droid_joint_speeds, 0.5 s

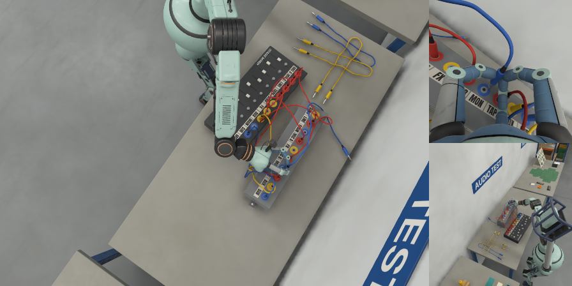R joints 53 53 76 98 66 -41, 575 -432 1012, 93 23 -28, 25 -97 1, 8, tips 0 -16 132, 9 7 131, -3 8 132. Torso joints 277. Base. Camera 433 -694 2143, -11 17 -98, 84 54 0

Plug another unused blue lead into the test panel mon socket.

[-0.02, 0.01, 0.05, 0.05, -0.01, -0.09, 1.00, 0.000, 0.000, 0.000, 0.000, 0.000, 0.000, 0.000, 0.000, 0.000, 0.000, 0.000, 0.000, 0.000]
